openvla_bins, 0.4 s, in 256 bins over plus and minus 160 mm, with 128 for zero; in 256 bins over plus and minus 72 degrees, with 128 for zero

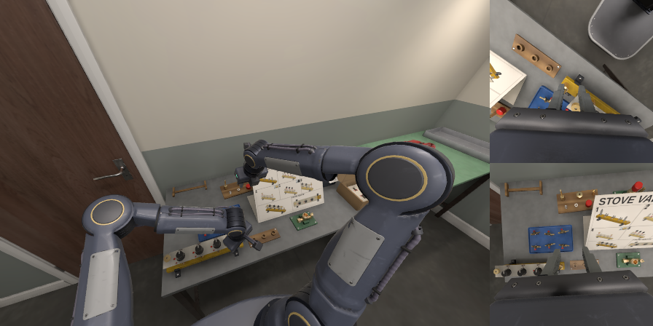R 9 83 675, -14 49 86, 94 -21 27, 42. L -18 330 672, 7 67 74, -65 59 -47, 27. Base. Head -20 39. Camera 799, 0 -78 -63

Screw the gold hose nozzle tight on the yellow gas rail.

128 128 128 128 128 128 98 97 109 81 136 108 93 63 128 128 128 128 128
